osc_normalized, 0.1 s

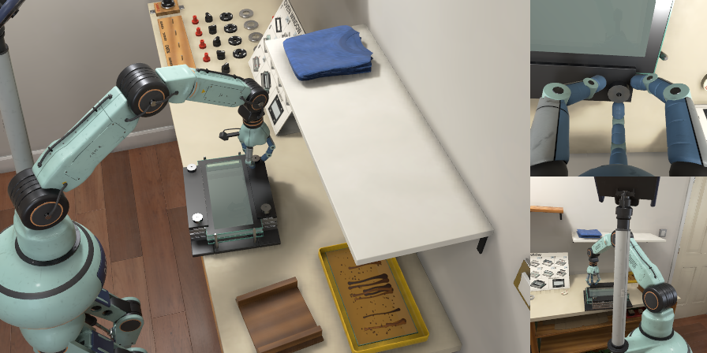R 565 209 93, 0 1 -100, 51 86 1, 37, tips 0 -27 146, 23 13 147, -23 13 146. Base. Camera 318 -1151 1491, 14 67 -73, 97 -23 -3

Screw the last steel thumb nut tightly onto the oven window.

[0.000, 0.000, 0.000, -0.002, -0.006, 0.329, 0.48, 0.000, 0.000, 0.000, 0.000, 0.000, 0.000, 0.000, 0.000, 0.000, 0.000, 0.000, 0.000]
